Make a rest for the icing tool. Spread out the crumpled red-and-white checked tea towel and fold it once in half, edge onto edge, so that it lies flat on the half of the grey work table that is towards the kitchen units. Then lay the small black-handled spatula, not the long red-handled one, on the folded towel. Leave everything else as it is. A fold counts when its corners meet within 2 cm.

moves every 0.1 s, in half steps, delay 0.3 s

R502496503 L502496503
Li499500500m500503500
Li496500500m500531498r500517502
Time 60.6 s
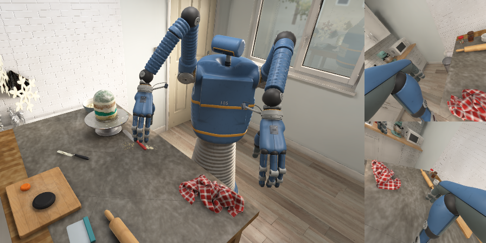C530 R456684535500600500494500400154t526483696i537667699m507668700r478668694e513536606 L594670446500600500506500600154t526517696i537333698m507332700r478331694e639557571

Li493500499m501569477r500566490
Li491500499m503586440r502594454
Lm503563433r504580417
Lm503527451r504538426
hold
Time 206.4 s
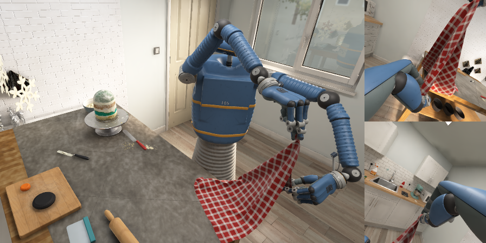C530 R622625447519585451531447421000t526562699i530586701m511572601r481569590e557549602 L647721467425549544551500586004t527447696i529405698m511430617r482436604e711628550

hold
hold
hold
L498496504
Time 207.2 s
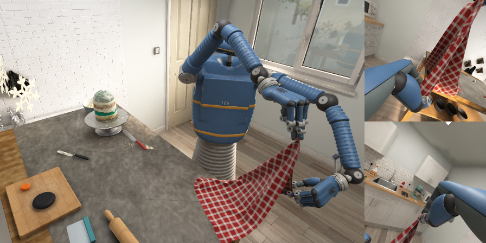C530 R622625447520585451531447421000t526562699i530586701m511572601r481569590e557549602 L649722464425550543550500587012t526452698i528399700m511430620r482435606e710631549

L502490493t500496500
L503488490t500498500m500500499r500500499
L503488490t501492498i501508498m500500495r500500496
L501486489t500498499i500502499m500500499r500500499
L503488490t500494498i501507498m500500497r500500498
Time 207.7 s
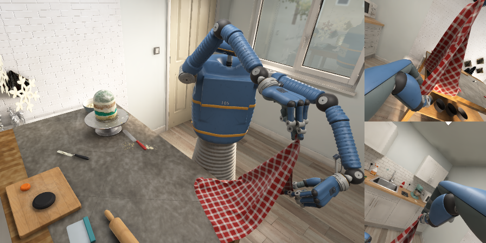C530 R622625447519585451531447421000t526562699i530586701m511572601r481569590e557549602 L650722463425550543550500587005t526446698i529402700m511430620r482435606e709631549

L502488493t500503501i500498501m500500502r500500502
L500492497t500497500i500503500m500500498r500500498
L498494501500498500500t501493498i501506498m500500495r500500495
Lt499504501i499497501m500500502r500500502
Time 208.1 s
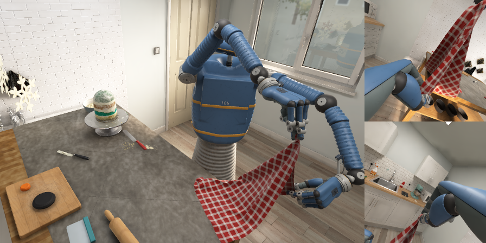C530 R622625447519585451531447421000t526562699i530586701m511572601r481569590e557549602 L650721461425550543550500587000t527442696i530407699m511430618r482435604e708633548

Lt499502502i499498502
Lt499502502
Lt500497501i500503501
Lt500495500i501506500
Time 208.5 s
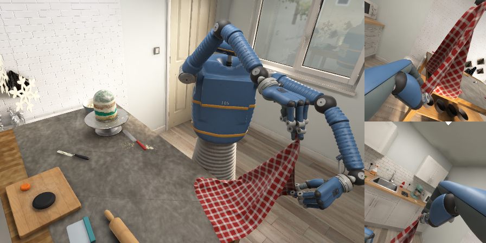C530 R622625447519585451531447421000t526562699i530586701m511572601r481569590e557549602 L651720460425550543550500587000t527439696i530411698m511430614r482436601e708633548

Lt500495500i501506500
Lt500495500i501507500
Lt500495500i501506499
Lt500494499i501507498
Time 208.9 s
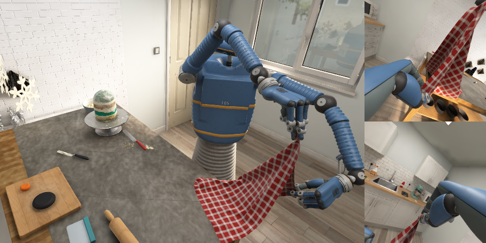C530 R622625447520585451531447421000t526562699i530586701m511572601r481569590e557549602 L651720460425550543549500587000t526441698i530409701m511430619r482435606e708633548

Lt500493498i501508498
Lt501485495i502517495m500500496r500500496
Lt502477492i504526491m500501495r500500495
Lt503472490i505528490m500501495r500500495
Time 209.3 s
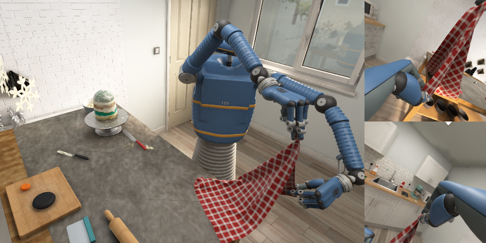C530 R622625447520585451531447421000t526562699i530586701m511572601r481569590e557549602 L651720460425550543549500587000t526438699i530412701m511430619r482435606e708633548

Lm500500495r500500495
Lm500500495r500500495
Lm500500495r500499495
Lm500500495r500499496
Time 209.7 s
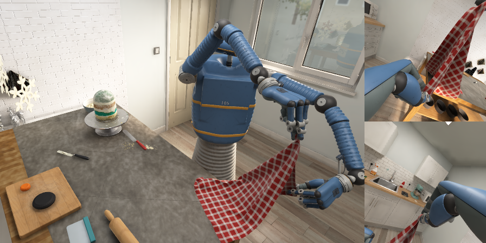C530 R622625447520585451531447421000t526562699i530586701m511572601r481569590e557549602 L651720460425550543549500587000t526439699i530414701m511431615r482435602e708633548

Lm500500495r500499496
Lm500500495r500499496
Lm500499496r500499496
R494494505 L495492506m500499497r500498497
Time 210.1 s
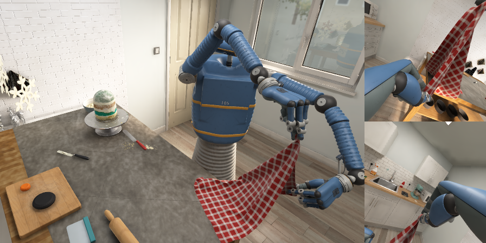C530 R622625447520585451531447421000t526562699i530586701m511572601r481569590e557549602 L651720460425550543549500587000t527439699i532415701m511431609r482435596e708633548

R489492506 L492486509m500498498r500498498
R480484507 L485476514499498498500m500498498r500498499
R469478509 L479466519496496498500
R456468511499500498500 L471452525495496496500
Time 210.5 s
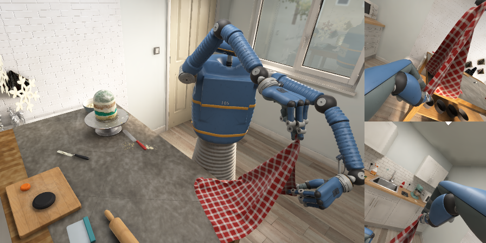C530 R622625447519585451531447421000t526562699i530586701m511572601r481569590e557549602 L651720460425550543549500587000t527440699i532415701m511430603r481433591e708633548

R441458512 L462440532493494498500e516428518
R427450513496500498500 L454424538492494496500
R414444516 L444412545492492496500
R402436517 L438400550491492495500
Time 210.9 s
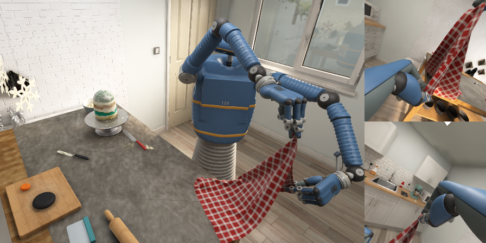C530 R619623447519585451531447421000t526562699i530586701m511572601r481569590e554547603 L649718462424551542548500588000t527440699i532415701m511428601r481431590e711626550

R393430519499500498500 L433390557491492495500
R386428519499500498500 L428384560489492496500
R382428520496500498500 L425382563489492496500e519402561
R382430520 L423382564489490496500e515408562
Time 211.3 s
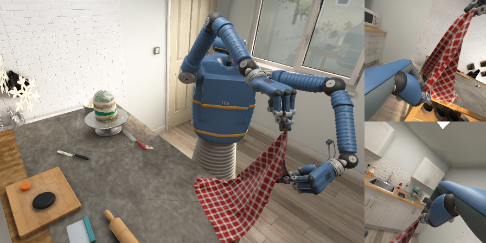C530 R606614449520583449530445422000t526562699i530586701m511572601r481569590e543541606 L640705468423554535544503590000t527440699i532415701m511428601r481431590e716607557

R382434520496498498500 L423382564489490496500
R381436519 L423382564489490496500
R378440518496500498500 L423382564489492496500
R377444517 L422382565489492496500
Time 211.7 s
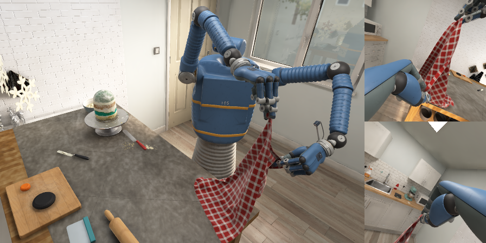C530 R588603452521582447530443423000t526562699i530586701m511572601r481569590e524535610 L628687477423558527538508592000t527440699i532415701m511428601r481431590e722589570

R378446518496500498500 L422384565489492496500
R377446517 L421384568488490497500
R375448518496500498500 L421386568488490497500
R375452518 L420386569488490497500
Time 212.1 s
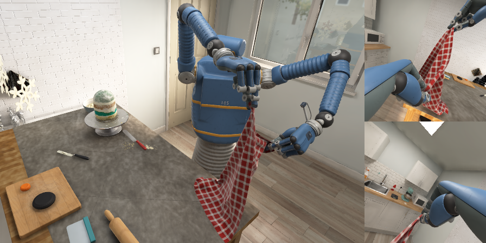C530 R571595454521581445530441425000t526562699i530586701m511572601r481569590e503533614 L617671485423562518533512594000t527440699i532415701m511428601r481431590e726577583

R376452519496500498500 L418386568488490497500
R376454519496500498500 L417388566489492499500
R376456522 L414390566489492499500
R376460522496500498500e367570504 L412392565490492497500e490486503
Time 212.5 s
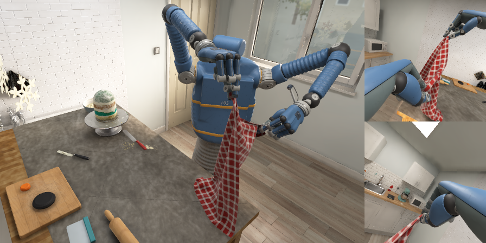C530 R549586456522579443529439426000t526562699i530586701m511572601r481569590e481536618 L603651496424565508526519595000t527440699i532415701m511428601r481431590e731571594

R375464525e371576506 L409394565489490496500e478480494
R375468525496500498500e379578507 L406398565489490496500e463468491
R378470528e389578510 L403400564488492497500e445454491
R379472530495498496500e399580512 L401400561489492499500
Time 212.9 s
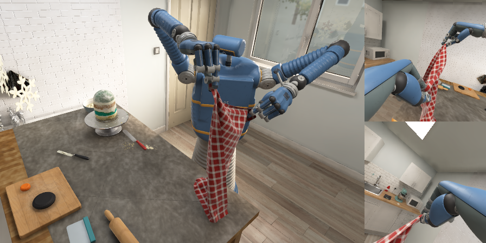C530 R529579459522578442528438427000t526562699i530586701m511572601r481569590e461543622 L590633506426567498520524595000t527440699i532415701m511428601r481431590e732569600

R382474533e407580513 L399402562489492499500
R382476533496500498500e415580515 L398404561489490499500
R383476535498500497500e421580513 L398406561488490497500e407432503
R382478533496500498500 L398406561488490497500e413452481
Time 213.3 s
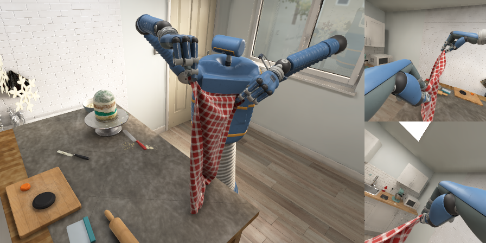C530 R509574463523577440528436429000t526562699i530586701m511572601r481569590e442555626 L575617515428569489515530594000t527440699i532415701m511428601r481431590e725561600

R384478533 L399410560488492497500e414462473
R384480533497500500500 L397414559489492499500e409470467
R383484535497500500500 L395420558489492499500e398466472
R380486537 L392426560490494497500e390470468
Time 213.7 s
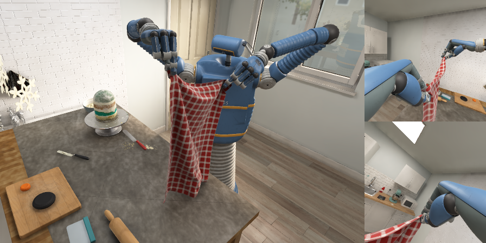C530 R489571468524575438527434430000t526562699i530586701m511572601r481569590e428567631 L558602524431570480509535593000t527440699i532415701m511428601r481431590e710549603

R376490539497500500500 L389434562490494497500e384472471
R373492542499500498500 L385442563492494499500e375468485
R372496543499500498500 L382452563492494499500e367474484
R370500544499500498500 L379458563491494502500e361480483
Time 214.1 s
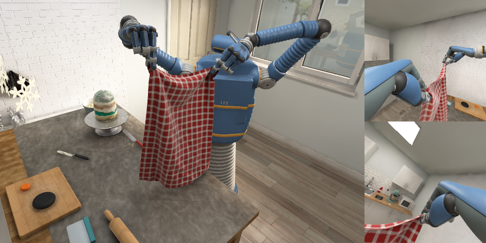C530 R469568472525573437527432432000t526562699i530586701m511572601r481569590e419579635 L541589532434570472505540591000t527440699i532415701m511428601r481431590e695542600

R369502546497500500500 L376464562493494500500e356484492
R372504543 L379470560493496500500e357486504
R376504542 L384472556493496500500e361500493
R388502538500500500500 L395476553493498500500e373506492
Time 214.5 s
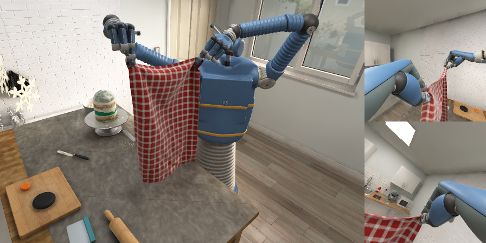C530 R448568479526572436526431433000t526562699i530586701m511572601r481569590e413589639 L521581542437570467502544590000t527440699i532415701m511428601r481431590e675537599

R403500534 L408478548493498500500e385508498
R421502528500500500500 L425482540494498502500e400504511
R435500524 L440484534494498502500
R452498519500502500500 L455486527
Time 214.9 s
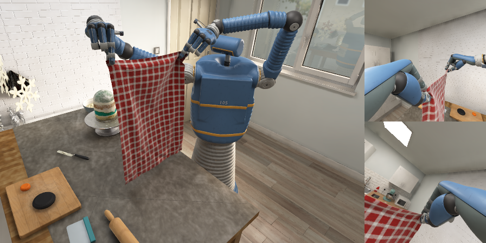C530 R426569485526571435526430434000t526562699i530586701m511572601r481569590e409597641 L501577550439570462499547588000t527440699i532415701m511428601r481431590e653535599

R465496514 L467490520
R482496509 L481492512
R492496506
hold
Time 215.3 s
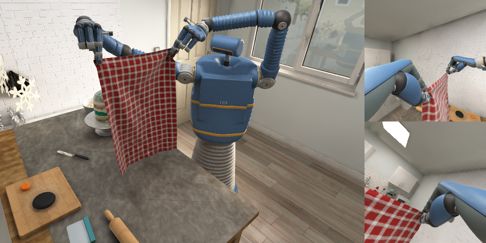C530 R413571489527571434526429434000t526562699i530586701m511572601r481569590e408599642 L490575556440569459498549587000t527440699i532415701m511428601r481431590e640535603

hold
hold
hold
hold
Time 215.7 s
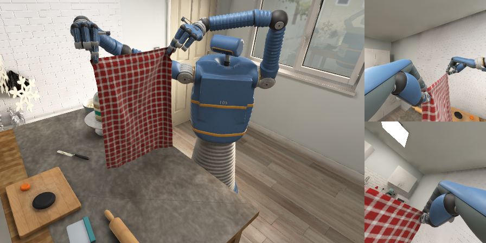C530 R410571490526571434526429434000t526562699i530586701m511572601r481569590e408600642 L487574557440569459498550587000t527440699i532415701m511428601r481431590e638535604

hold
R507496502 L505496504
R511496501 L508496504
L510496503
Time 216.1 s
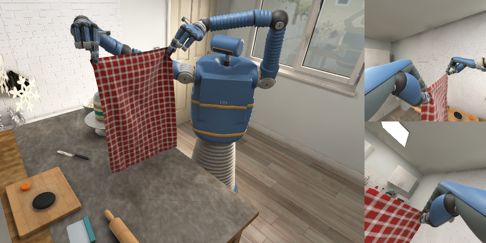C530 R410571490526571434526429434000t526562699i530586701m511572601r481569590e408599642 L487574557440569459498550587000t527440699i532415701m511428601r481431590e638535603

hold
hold
hold
R504496505
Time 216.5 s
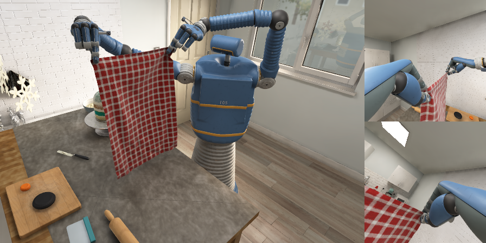C530 R411571490526571434526429434000t526562699i530586701m511572601r481569590e408599642 L487574557440568459498550587000t527440699i532415701m511428601r481431590e638535603

hold
hold
hold
hold
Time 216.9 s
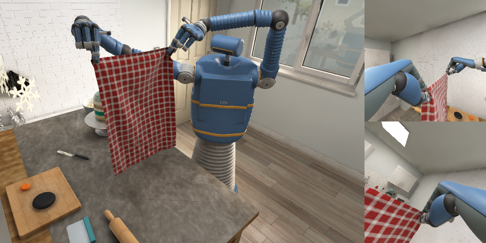C530 R411571490526571434526429434000t526562699i530586701m511572601r481569590e408599642 L487574557440568459498550587000t527440699i532415701m511428601r481431590e638535603

hold
hold
hold
hold
